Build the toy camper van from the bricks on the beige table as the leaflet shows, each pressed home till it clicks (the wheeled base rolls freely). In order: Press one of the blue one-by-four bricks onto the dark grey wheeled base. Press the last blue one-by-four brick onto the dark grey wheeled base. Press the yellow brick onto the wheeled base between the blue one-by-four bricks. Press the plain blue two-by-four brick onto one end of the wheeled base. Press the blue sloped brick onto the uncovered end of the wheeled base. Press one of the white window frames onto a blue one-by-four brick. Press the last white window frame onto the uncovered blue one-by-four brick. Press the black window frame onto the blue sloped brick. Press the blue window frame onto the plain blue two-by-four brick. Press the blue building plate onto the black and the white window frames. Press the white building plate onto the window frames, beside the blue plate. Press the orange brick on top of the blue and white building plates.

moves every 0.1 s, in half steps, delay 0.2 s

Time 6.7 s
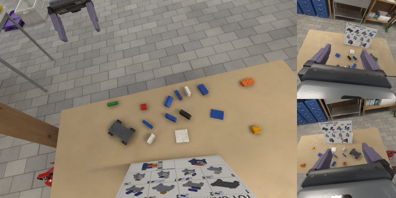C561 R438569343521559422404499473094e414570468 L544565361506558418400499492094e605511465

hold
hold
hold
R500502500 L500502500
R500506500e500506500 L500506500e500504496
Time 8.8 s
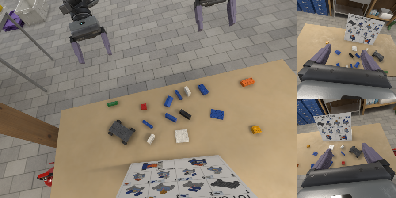C561 R438596343521557421403500474094e415596470 L544594361506558418400499492094e605538465

R500542500e498540501 L500540500e499542498
R500540500e498540501 L500538500e499540498
R498538501e500540500 L500538500e501540497
R500540500e501540502 L500542500e499542498
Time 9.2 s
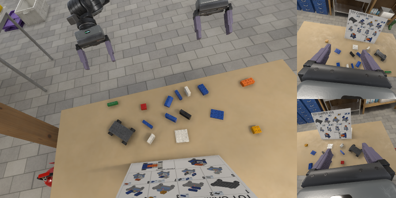C561 R438604343521557421403500474094e415605470 L544601361506558418400499492094e605547465

R500542500e501540502 L500542500e499542498
R500540500e500540500 L500540500e499540498
R500538500e499540498 L500538500e499540498
R500538500e499540498 L500538500e499540498
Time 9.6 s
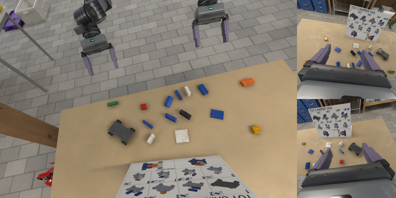C561 R438614343521557421403500474094e415614470 L544612361506558418400499492094e605556465

R500538500e499540498 L500538500e499540498
R500542500e501540502 L500542500e499542498
R500542500e500540500 L500542500e499542498
R500538500e499540498 L501538502e500540500
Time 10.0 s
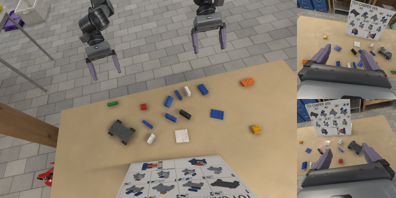C561 R438621344521557421403500474094e415623470 L544619361506558418400499492094e605565465

R500538500e500540500 L500538500e500540500
R500540500e500540500 L500540500e499542498
R500542500e500540500 L500542500e499542498
R500538500e500540500 L500538500e501540497
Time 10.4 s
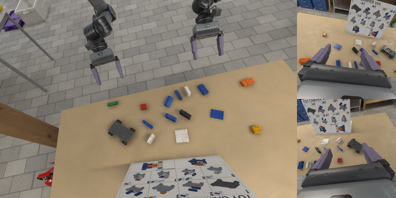C561 R438632343521557421403500474094e415632470 L544629361506558418400499492094e605574465

R500538500e500540500 L500538500e501540497
R500540500e500540500 L500540500e499540498
R500540500e500540500 L500540500e499540498
R500542500e501540502 L500542500e499542498
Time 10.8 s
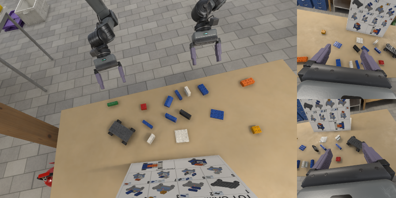C561 R438639344521557421403500474094e415641470 L544637361506558418400499492094e605583465

R500540500e500540500 L500540500e500542500
R500540500e500540500 L501538502e500540500
R500540500e500540500 L501540502e499540498
R500540500e500540500 L500542500e499542498
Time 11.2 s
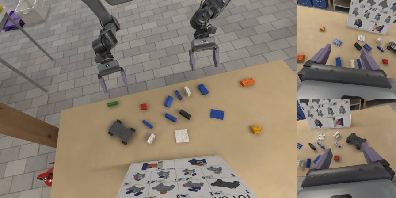C561 R438650344521558421403500474094e415650470 L544647361506558418400499492094e605592465

R500538500e499540498 L500538500e499540498
R500538500e499540498 L500538500e499540498
R500538500e499540498 L500538500e501540497
R500534500e500542496 L500532500e501538497
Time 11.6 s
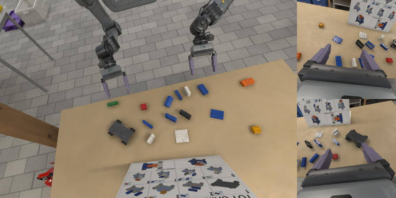C561 R438658344521557421403500474094e415659470 L544656361506558418400499492094e605601465

R500526500e499538494 L500526500e501532497
R500518500e498526497 L500520500e501524497
R500512500e499514498 L502512499e499514498
R500508500e500506500 L502506499
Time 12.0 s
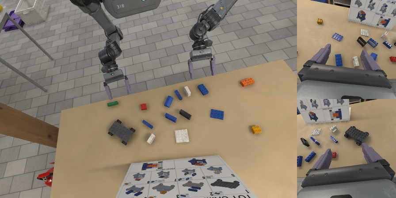C561 R437665344521557421403500474094e415668469 L544663361506558419400499492094e605609465

hold
L500502500
hold
hold
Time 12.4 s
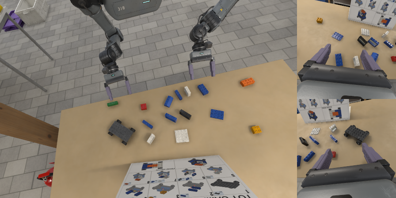C561 R437667344521557421403500474094e415670469 L544665361506558418400499492094e605610465

R499498498 L497500499
R491486496 L489500497502504499500
R483474494 L481502495502510499500
R486480497e480506486 L485502495
R495494499e461508489
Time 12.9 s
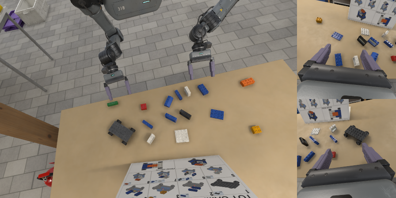C561 R437666343521558421403500474094e415670468 L543665361505558419400500493094e605611464

Re454506490 L498500501500502500500
R495496499499500498496e476502496 L498502501500504500500
R480488491499498498500e525498503 L495506499500508500500
R473490493e554494505 L489508497502514499500
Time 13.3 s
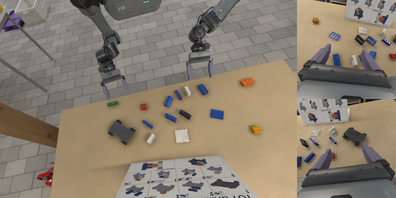C561 R435664343521558421403500474094e408671465 L541665360502558419400500497094e605611464

R483496499e542494503 L486508497502516499500
Re514498501 L492506498500512500500
R499502498501498502500 L496504500
hold
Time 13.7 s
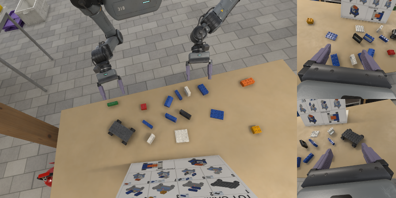C561 R431662341522557421404501473090e415671466 L539667360495559419400501506094e605611464

R500500500500500500500
hold
hold
hold
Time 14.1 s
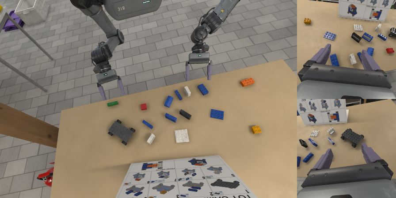C561 R430662341522558421404500473090e416671466 L538667360493559419400500508094e605611464

R502500499
hold
R500500500
hold
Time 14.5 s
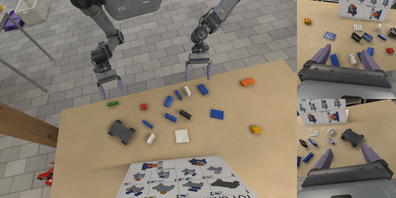C561 R430662341522557421404500473090e416671466 L538667360493559419400500508094e605611464

R502498499498498501500
R507492496496494505500
R512488493492490510500
R513484490490488515500
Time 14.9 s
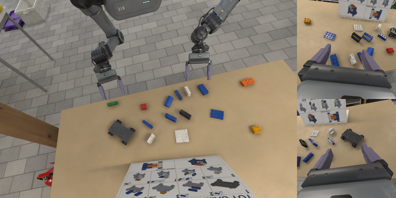C561 R430662341523557421404500472090e416671466 L538667360493559419400500508094e605611464

R516478488488484519500e476504484
R522474487485480521500e490502483
R530470484480476526500e485504479
R533466485478474530500e475506473
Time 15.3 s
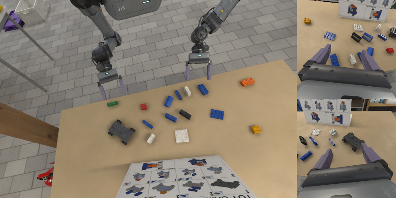C561 R433658339524554419408487463090e411672463 L538667360493559419400500508094e605611464

R533464485476472533500e470506469
R538462486472468538500e468506466
R542460489470466544500e466504462
R545460489468464547500e464500459
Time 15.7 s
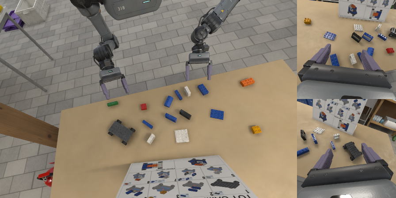C561 R440651336529546416422460451090e406673457 L538667360493559419400500508094e605611464

R549460492463464550500e460498456
R549462496460464554500e457498456
R548464499458462558500e452494452
R549468501455462562500e450488448
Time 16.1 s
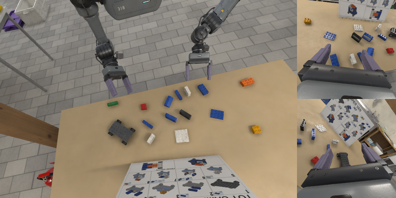C561 R449643334536538415452429448090e397673447 L539667360493559419400500508094e605611464

R550472505453462566500e448486448
R547478509451462567500e446482446
R543486509451462569500e445476447
R539492511447462571500e443470448
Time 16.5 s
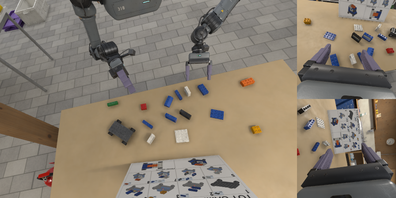C561 R461634334546528416512404475090e386671436 L538667360493559419400500508094e605611464

R535498512444464573500e441466449
R528506511442464574500e441462449
R521514511443466576500e440456450
R512520509443466576500e442450453
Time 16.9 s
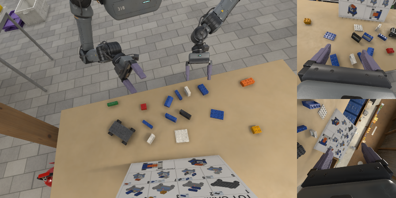C561 R470632336556523420562425523090e374665424 L538667360493559419400500508094e605611464

R504526507443466576500e442446458
R495532503443468576500e442442462
R486536499443468576500e443440467
R475538497443468576500e444436473
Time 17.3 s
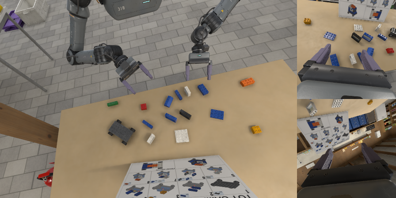C561 R473636338562523425578480559090e361654414 L539667360493559419400500508094e605611464

R465540493445470575500e445434479
R456540489447472574500e449432484
R447542485450472572500e450432490
R437540484452472571500e452434498
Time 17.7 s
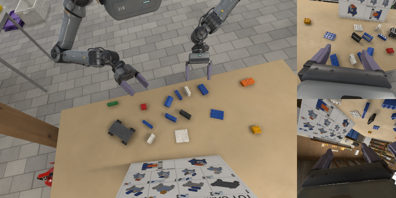C561 R468645337564530430547557567090e348640408 L538667360493559419400500508094e605611464

R430538484454472572500e455434503
R424534483459474567500e458436509
R421530482462474565500e461438512
R417528482464476564500e464440517
